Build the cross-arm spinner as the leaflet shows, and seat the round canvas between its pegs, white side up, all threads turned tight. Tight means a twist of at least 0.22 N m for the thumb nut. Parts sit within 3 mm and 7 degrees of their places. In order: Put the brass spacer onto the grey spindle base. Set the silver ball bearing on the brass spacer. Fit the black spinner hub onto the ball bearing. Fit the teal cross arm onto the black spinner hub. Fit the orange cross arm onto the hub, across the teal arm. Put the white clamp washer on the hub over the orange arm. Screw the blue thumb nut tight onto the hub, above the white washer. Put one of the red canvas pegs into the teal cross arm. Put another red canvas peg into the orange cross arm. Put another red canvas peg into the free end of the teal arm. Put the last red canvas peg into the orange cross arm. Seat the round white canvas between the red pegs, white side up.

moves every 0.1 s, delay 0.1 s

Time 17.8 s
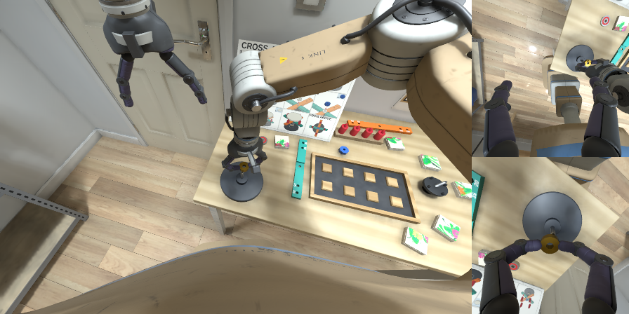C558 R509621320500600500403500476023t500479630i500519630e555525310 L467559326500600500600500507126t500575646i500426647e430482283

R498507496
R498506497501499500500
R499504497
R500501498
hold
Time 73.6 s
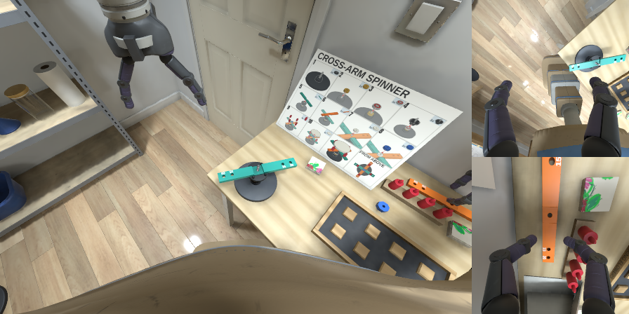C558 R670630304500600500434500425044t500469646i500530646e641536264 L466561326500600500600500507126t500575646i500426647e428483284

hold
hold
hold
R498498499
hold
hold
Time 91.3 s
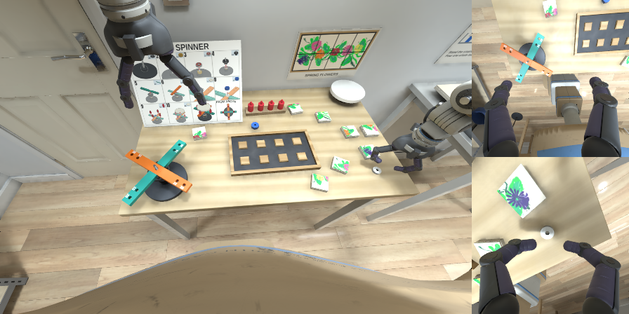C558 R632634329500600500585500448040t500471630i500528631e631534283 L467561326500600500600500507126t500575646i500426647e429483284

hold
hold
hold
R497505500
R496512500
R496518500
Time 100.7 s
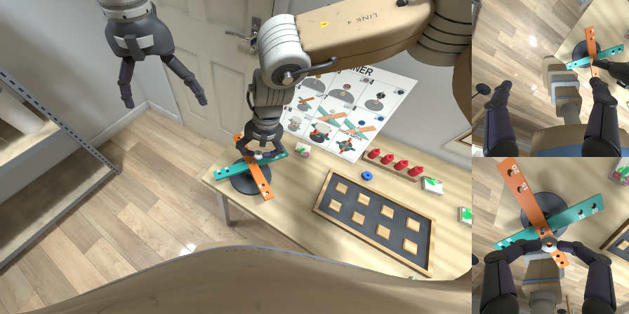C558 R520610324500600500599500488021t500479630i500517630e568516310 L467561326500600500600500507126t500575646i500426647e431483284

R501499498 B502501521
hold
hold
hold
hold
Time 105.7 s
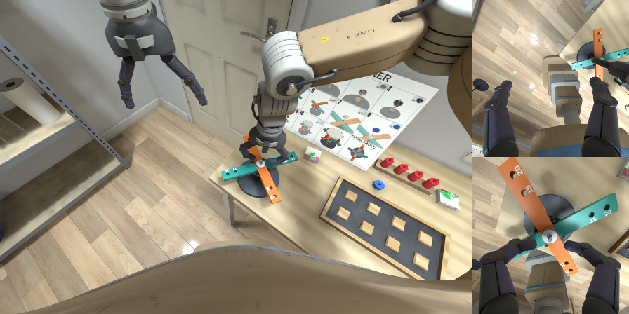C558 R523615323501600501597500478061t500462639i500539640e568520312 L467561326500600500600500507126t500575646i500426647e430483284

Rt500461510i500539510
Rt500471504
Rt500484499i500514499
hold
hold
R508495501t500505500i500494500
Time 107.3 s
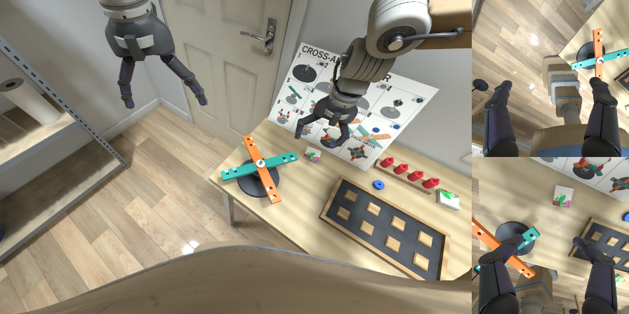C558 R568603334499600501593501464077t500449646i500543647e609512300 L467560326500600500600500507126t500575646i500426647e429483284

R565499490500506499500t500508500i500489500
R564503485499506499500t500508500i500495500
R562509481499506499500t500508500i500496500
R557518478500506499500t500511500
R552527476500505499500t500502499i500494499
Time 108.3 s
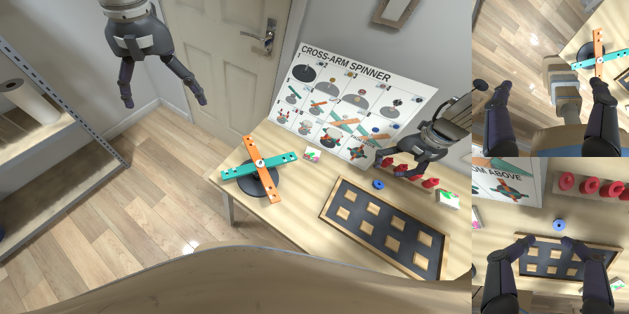C558 R622623317500600499586500448039t500469645i500525646e638530271 L467561326500600500600500507126t500575646i500426647e428483284

R505516496t500500501
R500509499501500500500e500507502
Re501505501
hold
hold
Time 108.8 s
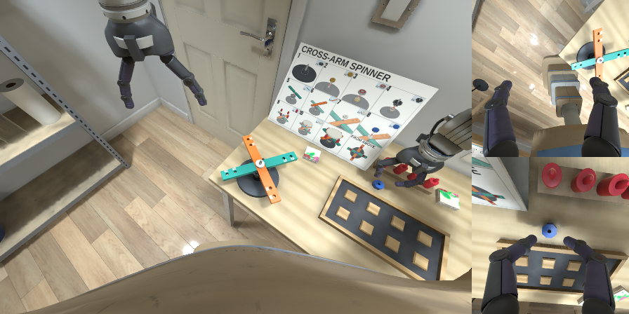C558 R625629315500600500585500447044t500469646i500530646e638532271 L467561326500600500600500507126t500575646i500426647e429483284

hold
hold
R498497499
R497497499
hold
hold
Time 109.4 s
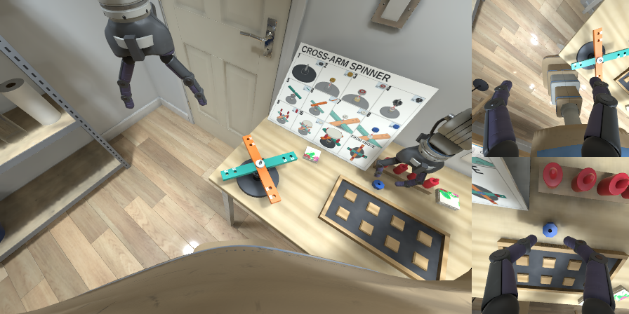C558 R624629315500600500585500447044t500469646i500530646e638532271 L467561326500600500600500507126t500575646i500426647e429483284

hold
R499505500500501500500
R500513500500502500500
R500518499500503500500e496510506
R500519499e497512505
R500518499
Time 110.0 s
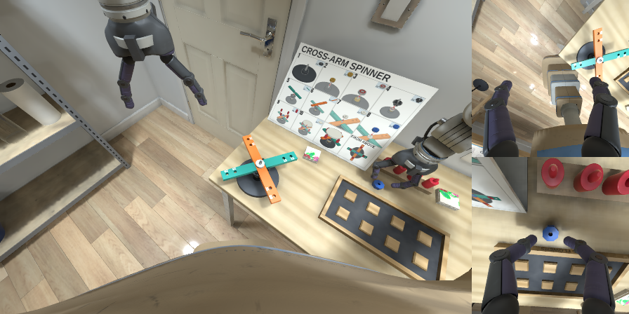C558 R624635315500600499583500444044t500469646i500530646e637536273 L467561326500600500600500507126t500575646i500426647e429483284

R500514499
R499507499
hold
hold
hold
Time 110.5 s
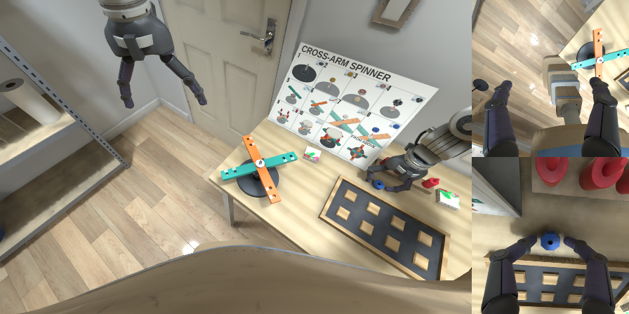C558 R624641316500600500583500444044t500469646i500530646e637537274 L467560326500600500600500507126t500575646i500426647e429483284

hold
Rt500506500i500496501 L502503498499495500500t500495500i500506500
L505509497498489500500t500488500i500512500e507506506
L509516495496481499500t500488500i500512500e508510509
Rt500506500i500495500 L513522493494474498500t500490500i500511500e506516514
Rt500506500i500494500 L517529492492467496500t500493500i500511500
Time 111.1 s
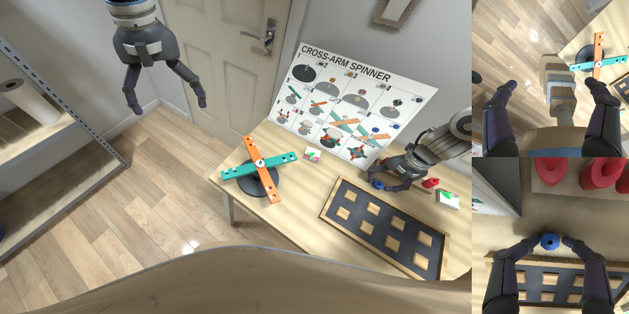C558 R624641316500600500583500444035t500475646i500526647e637537274 L470565325501600496597500526108t500563646i500438647e431487288

Ri500494500 L518532492492463495500t500495500i500511500
Rt500501499i500498499 L518533492493462494500t500495500i500511500
Rt500508497i500488496 L519533491493460494500t500494500i500511500
Rt500515494i500478491 L519532491494461493500t500493500i500511500
Rt500520492i500471488 L519533490495460491500t500492500i500511500
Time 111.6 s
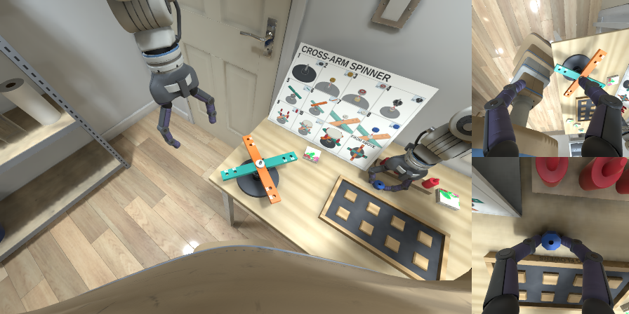C558 R624641315500600500583500444026t500480646i500523646e637537274 L481584321518598487555501583081t500552646i500455647e424504298

L519533490497461490500t500492500i500512500
R499497499t500519492i500472488 L519533490498461490500t500492500i500505500
R499490499 L519532490499462491500t500492500i500505500
R498481499 L517530490500464491500t500492500i500504500
R489472500500495500500 L515528491501470492500t500494500i500501500
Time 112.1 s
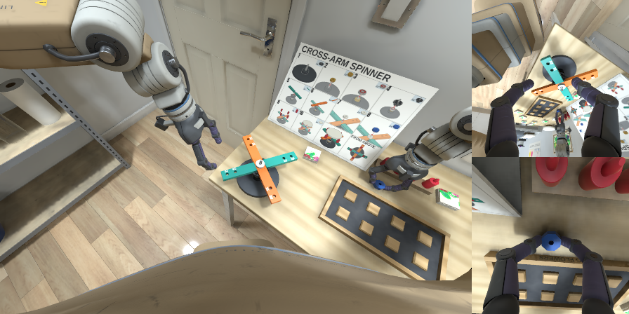C558 R625639315500600500583500444025t500480646i500522646e638536273 L491600317536593501498500600060t500541646i500465647e415524301

R476468501500489500500 L510525493501477494500t500495499i500510498
R459472503500482500500 L505521496501487497500t500496500i500501500
R447479503500476500500 L501516498t500494499i500509498
R438482504500472500500 L500509499t500497500i500497500
R436482504500470500500e473488538 Le502503501
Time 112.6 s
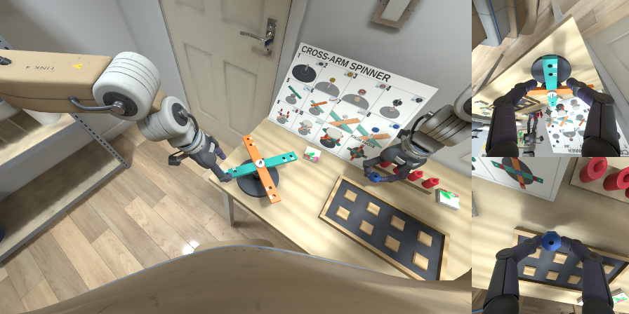C558 R607626317500600500595500470025t500480646i500522646e634532280 L495611315540591512471500596045t500533646i500472646e415534302

R435482504499470500500 L499499499
R437483503499471500500 Li500498501
R436483504500471500500 L499498499
R435483504500470501500e451480536
R436482504500470501500
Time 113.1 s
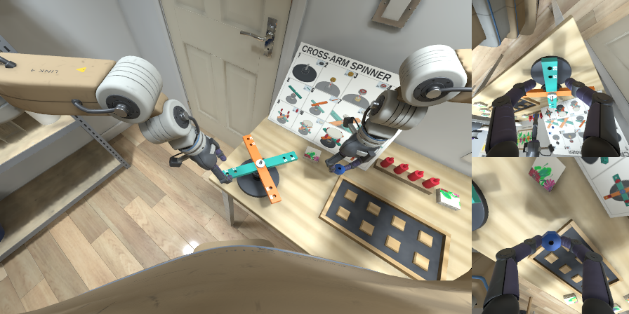C558 R575618320501600500598499522025t500480646i500522646e614524299 L495611315540591512471500596048t500533646i500468647e415533302

R436482504500470500500
R436482503500471500500
R437482503500471501500
R437483504500471501500
R441485504500472500500
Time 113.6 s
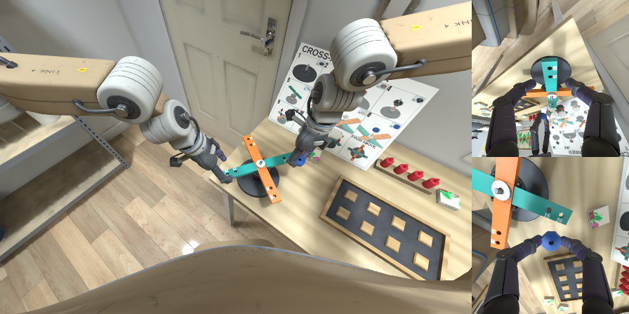C558 R539609322500600500569499572025t500480646i500522646e586517310 L496611315540591512471500596048t500533646i500468647e416534302

R450489503500477500500
R459494502500481501500
R477503501500489501500 L500499499500499500500
R491510500
R499508499
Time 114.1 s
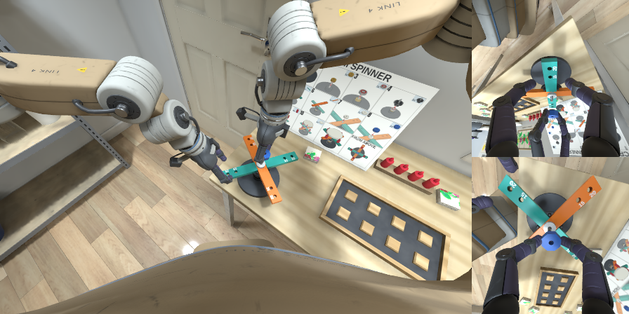C558 R522608324501600500547500588025t500480646i500522646e569517311 L496611315540591513470500595048t500533646i500468647e416534302

R501503499
hold
hold
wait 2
R501499498 L500498498
R502499498 L500497498
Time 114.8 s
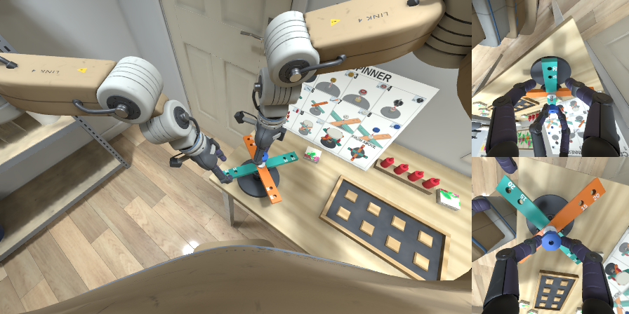C558 R522609324500600500547500588025t500480646i500522646e570517311 L496611315540591513470500595048t500533646i500468647e416534302

R502499498500499500500
hold
hold
hold
R499500498 L501507499
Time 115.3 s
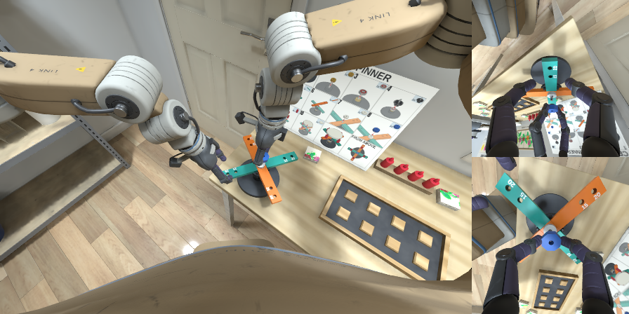C558 R523609323500600500547500589025t500480646i500522646e570517311 L496611315540591513470500595048t500533646i500468647e416533302

R498503498 L501515499
R498506498 L501518499500500499500
R499508499 L500518499
R500507499 L500515500
R501505499 L500513499
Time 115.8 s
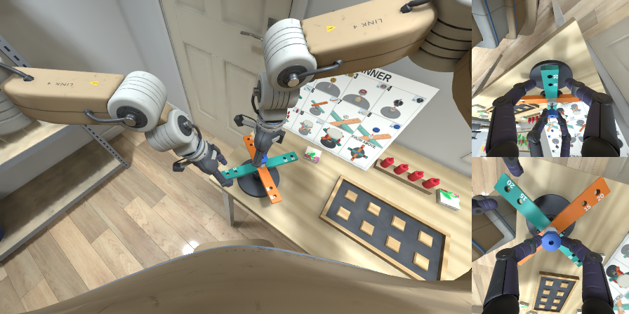C558 R522613323500600500547500588025t500480646i500522646e569520312 L496619315541590512470500595048t500533646i500468647e416540302

R501503499 L500507499
R500503499
hold
hold
hold
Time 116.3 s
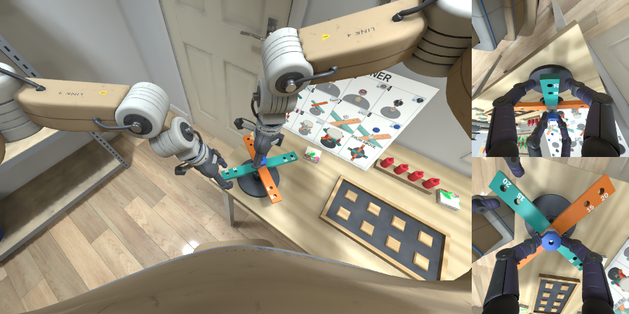C558 R522614323500600500547500588025t500480646i500522646e569521312 L496622315541590512470500595048t500533646i500468647e416542302

Lt500495500i500505500
hold
Lt500495500i500505500
Lt500495500i500505500
Lt500495500i500505500
Lt500495500i500505500
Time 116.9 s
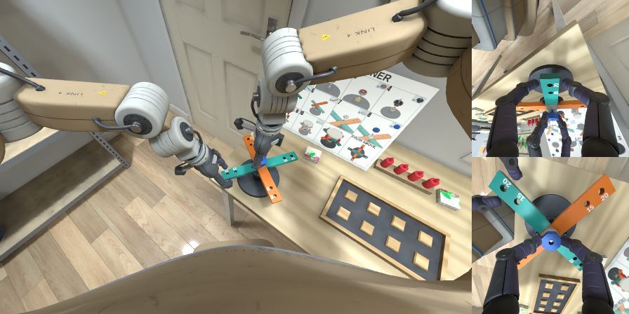C558 R522614323500600500547500589025t500480646i500522646e569521312 L496622315541590513470500595035t500526646i500474647e416541302

Lt500495500i500505500
Lt500495500i500505500
Lt500499500i500501500
Lt500494498i500512496
Lt500486495i500522491
Lt500481492i500529487
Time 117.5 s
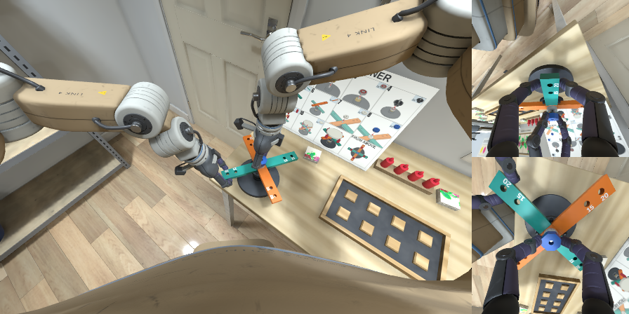C558 R522614323500600500547500589025t500480646i500522646e569521312 L496622315541590513470500595025t500521646i500480646e416541302

R500498498500504500500 Lt500481492
R500499499500523500500e498501500 Lt500480492i500528488
R500499499500544500500 Lt500481492
R500498500501555500500e498502500
R500499500501558500500
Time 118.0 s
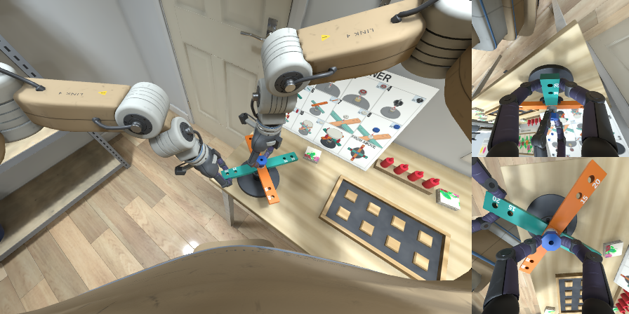C558 R522614323500600500583500555025t500480645i500522646e569522312 L496622315541590512470500595024t500520645i500480646e416542302

R500499500500558500500e499499500
R500499500500558500500
R500498500500558500500e499500500
R501499500501559500500e499501500
R501499500501558500500e500498500
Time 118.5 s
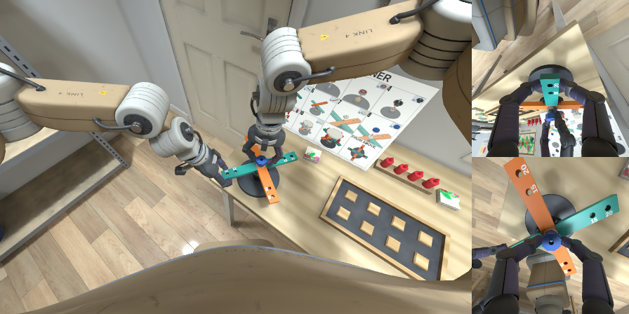C558 R522615324500600500590500457025t500480645i500522646e569522312 L496622315541590512470500595024t500520645i500480646e416541302

R501498499500557500500e500499500
R501499499500558501500
R501499500500559500500e500501500
R501498499500557500500
R501498499500558500500e500499500
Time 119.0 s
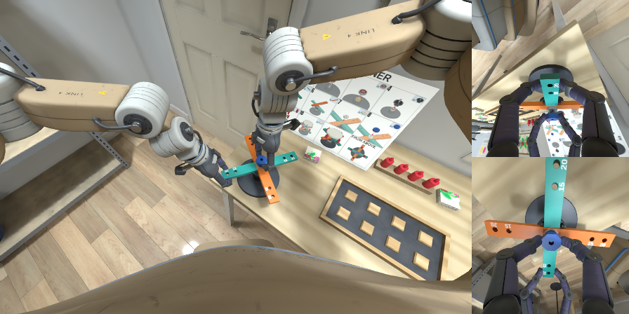C558 R522614324500600500512500401025t500480645i500522646e569522312 L496621315541590512470500595024t500520645i500480646e416541302

R501499499501557500500
R501499499501558500500e500498500
R501499498500558500500
R501499498500558500500e498496499
R501499498500558500500
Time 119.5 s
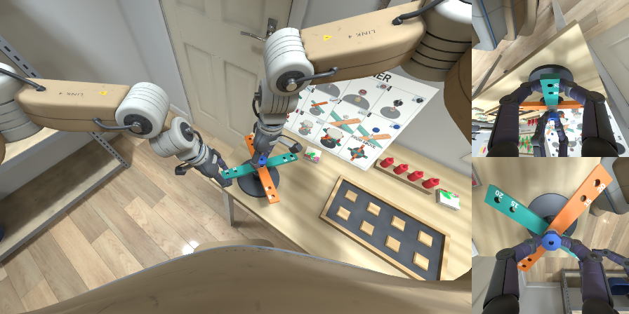C558 R523615324500600500423500437025t500480645i500522646e570522312 L496622316541590512470500595024t500520645i500480646e416542302

R501499498500558500500e500499500
R501499498500558500500e499500500
R500499498500557500500e499498500
R500499498500558500500e499501500
R500499498500557500500e501503501
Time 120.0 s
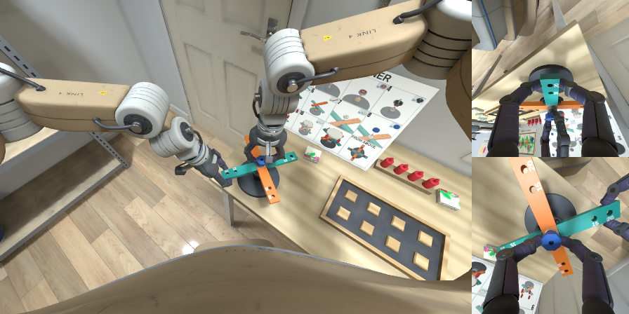C558 R523615323500600500406500533025t500480645i500522646e570522312 L496622316541590513470500595024t500520645i500480646e416542302

R500499498501558500500e498501500
R500499498501554500500
R500499498500536500500
R500499499
hold
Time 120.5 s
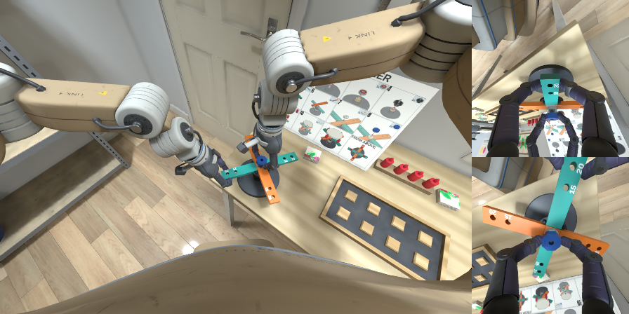C558 R522615323500600500451500587025t500480645i500522646e570523312 L496622315541590512470500595024t500520645i500480646e416542302

hold
Rt500510497i500485496
Rt500500499i500499500
Rt500498500i500502500
Rt500496500i500504500
Rt500493500i500506500
Rt500492500i500506500
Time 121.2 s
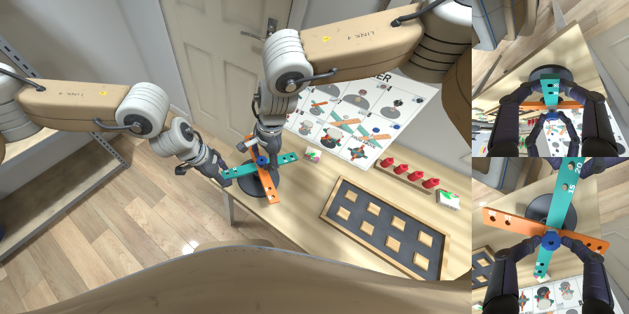C558 R522615323500600500451500587034t500476646i500526646e570523312 L496622315541590512470500595024t500520645i500480646e416542302

Rt500495500i500503500
hold
R500498499500496500500
R500498500500488500500
R500499501500474500500
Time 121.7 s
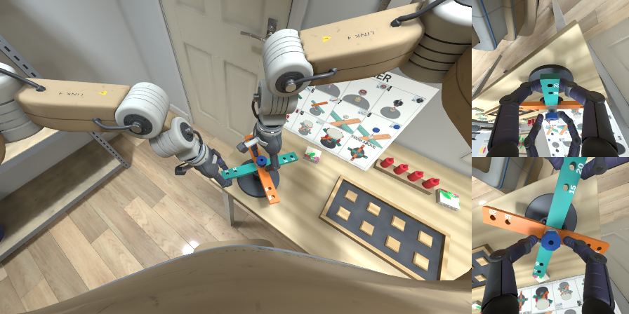C558 R522615324500600500441500581042t500471646i500529647e569523312 L496622315541590512470500595024t500520645i500480646e416542302

R500499500500458500500e495490498
R500499499500447500500
R500498499500442500500
R500498498500442500500
R500498499500442500500e494488497
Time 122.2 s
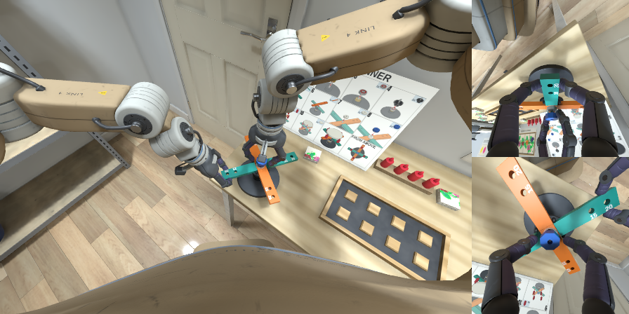C558 R522615324500600500400500510042t500471646i500529647e567518311 L496622315541590512470500595024t500520645i500480646e416542302

R501499499500442500500
R501499499500441500500
R500499498500442500500
R500498499500441500500e491488495
R500498499500442500500
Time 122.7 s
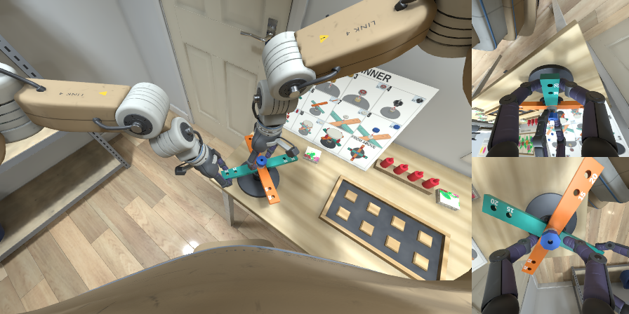C558 R522615324500600500440500420042t500471646i500529647e564512309 L496622315541590512470500595024t500520645i500480646e416542302

R500498499500441500500e494493497
R501499499500441500500e498499500
R501499499500443500500e500503501
R501499499500442500500e500503501
R500499499500441500500e499501500
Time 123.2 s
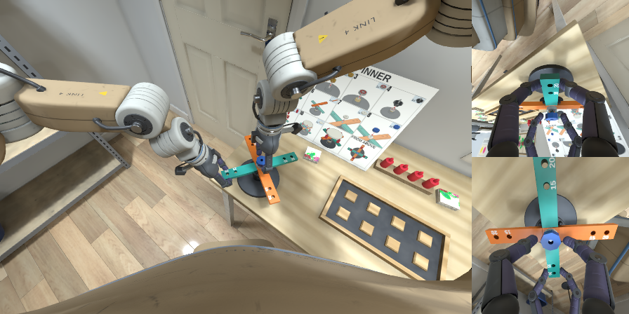C558 R522615324500600500547500412042t500471646i500529647e563510309 L496622315541590512470500595024t500520645i500480646e416542301

R500498499501441500500e499500500
R500499499501441500500e499501500
R500499499500442500500e500503501
R501499498500442500500
R501498498500441500500e499500500
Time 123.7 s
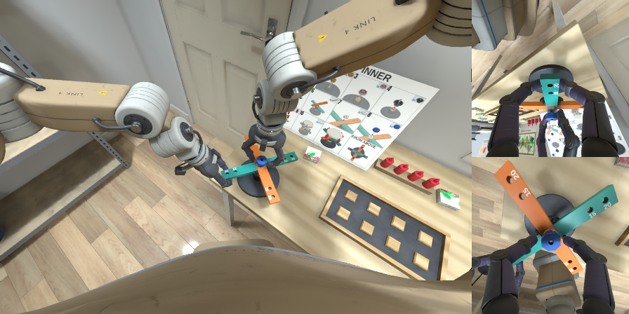C558 R522615324500600500599500484042t500471646i500529647e563510308 L496622315541590512470500595024t500520645i500480646e416542302

R501498499500441500500e499501500
R500499499500441500500e500503501
R500499499500441500500e500503501
R500499499500441500500e499503501
R500499499500441500500
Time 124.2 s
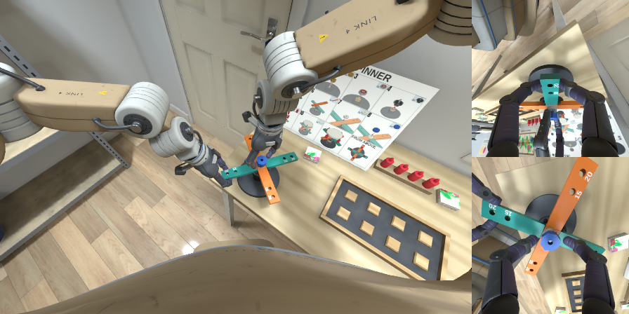C558 R522615324500600500556500583042t500471646i500529647e563510309 L496622315541590512470500595024t500520645i500480646e416542302

R501499499500453500500
R500498498500476500500
hold
hold
hold
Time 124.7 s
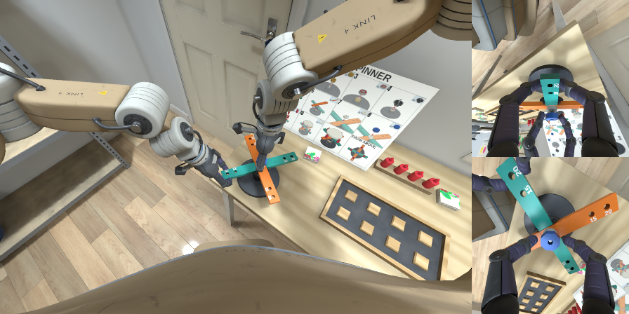C558 R522615324500600500527500596042t500471646i500529647e562508308 L496622315541590512470500595024t500520645i500480646e416542302

Rt500504500i500495500
hold
Rt500504500i500495500
Rt500504500i500495500
Rt500504500i500495500
Rt500504500i500495500
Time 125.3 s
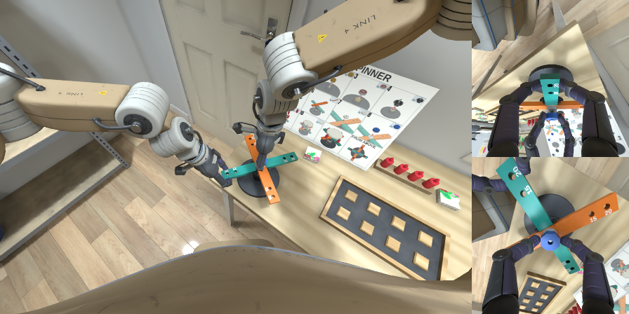C558 R522615324500600500527500596029t500477646i500523647e562508308 L496622315541590512470500595024t500520645i500480646e416542302

Rt500499500i500499500
Rt500506498i500489496
Rt500514495i500478491
Rt500520492i500472487
R500499499501512500500i500473488
R500499499501534500500i500473488
R501499499500551500500t500518493
R501499499500556500500
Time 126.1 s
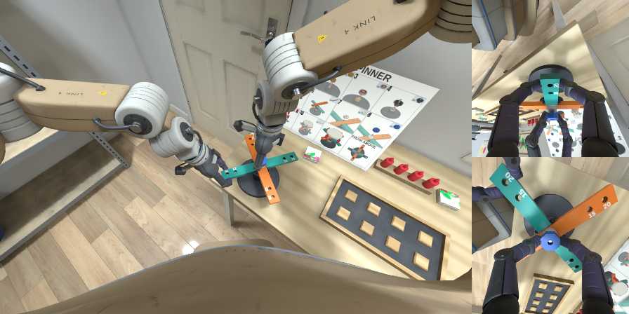C558 R522615324500600500555500584025t500479645i500521646e564511309 L496622315541590513470500595024t500520645i500480646e416542302

R500498499500558500500
R500498499500559500500
R500499499500559500500
R500499499501558500500
R500499499501558500500
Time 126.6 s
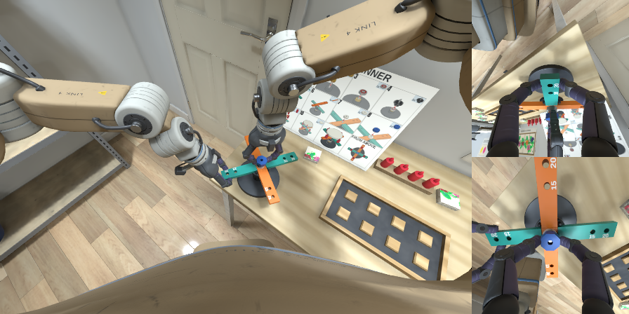C558 R522615324500600500600500497025t500479645i500521646e567517311 L496622315541590512470500595024t500520645i500480646e416542301

R500499499500559500500
R500498499500558500500
R500498498500559500500e503509502
R500499498501558500500e501504501
R500499499501558500500e498501500
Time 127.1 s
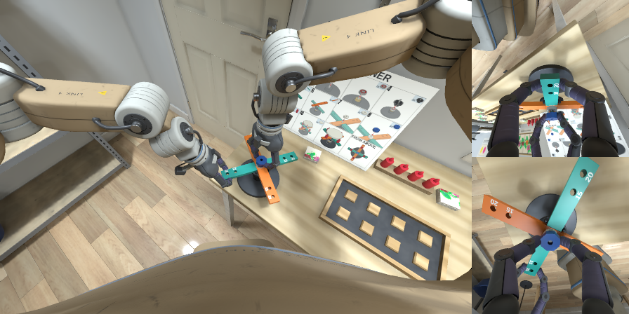C558 R522615324500600500548500412025t500479645i500521646e569522312 L496622315541590512470500595024t500520645i500480646e416542301

R500499499500558500500
R500498499500558500500e499500500
R500499499500558501500
R500499499500558500500e500498500
R500499499500559500500
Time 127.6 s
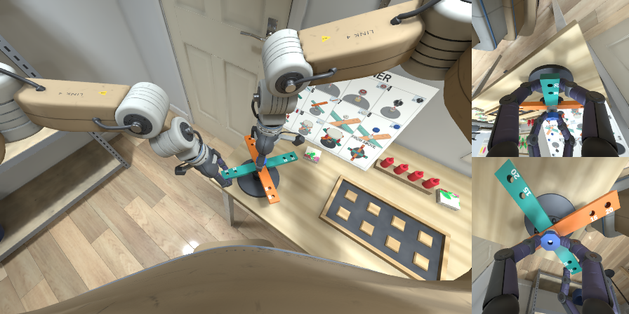C558 R522615324500600500450500413025t500479645i500521646e569523312 L496622315541590512470500595024t500520645i500480646e416542302

R500499499500558500500e499499500
R500499499500558500500e499500500
R500499499500558500500e499499500
R500499499500559500500e499501500
R500499499501559500500e499500500
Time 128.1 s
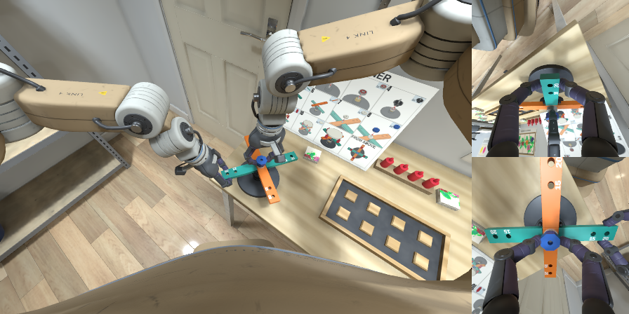C558 R522615324500600500400500507025t500479645i500520646e569522312 L496622316541590512470500595024t500520645i500480646e416542302

R500499499501559500500e499500500
R501499499500559500500
R501499499500546500500
R501499499500524500500
hold
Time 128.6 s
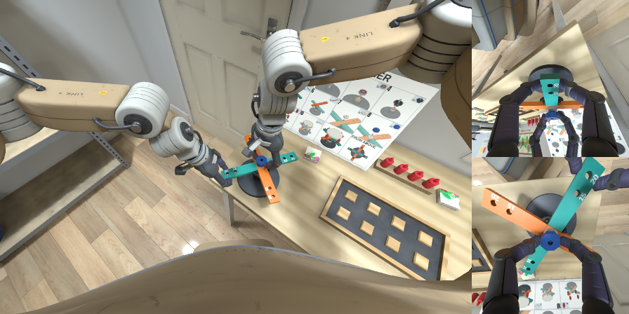C558 R522615324500600500438500579025t500479645i500521646e569524312 L496622315541590512470500595024t500520645i500480646e416542301

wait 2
Rt500509497i500486495
Rt500499500i500499500
Rt500498500i500502500
Rt500496500i500504500
R500499499t500495500i500506500
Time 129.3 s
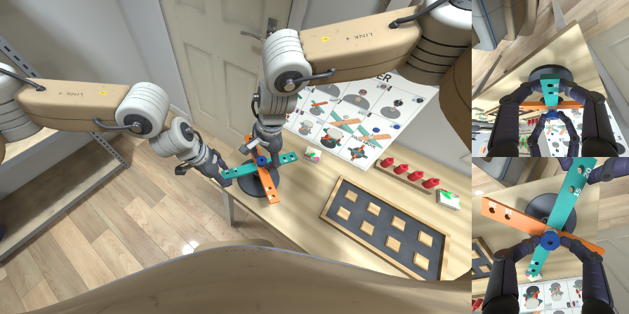C558 R522615324500600500439500579031t500476645i500523646e570524312 L496622315541590512470500595024t500520645i500480646e416542302

Rt500494500i500506500
Rt500497501
hold
R500498499500488500500
R500498499500468500500
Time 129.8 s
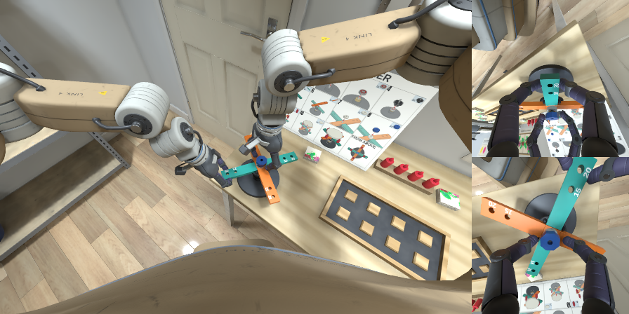C558 R522615324501600500434500575041t500471646i500529646e569524312 L496622315541590512470500595024t500520645i500480646e416542301

R500499499500452500500e498490499
R500499498500445500500
R500499498500444500500
R500499499500444500500e494488497
R501498499500444500500
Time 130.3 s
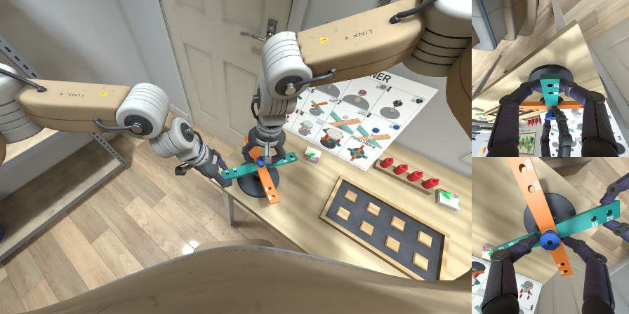C558 R522616324500600500400500494041t500471646i500529646e568519312 L496622315541590513470500595024t500520645i500480646e416542301

R501498499500444500500
R500498499500444500500
R500499498500445500500
R500499498500444500500e492489496
R501499499500445500500
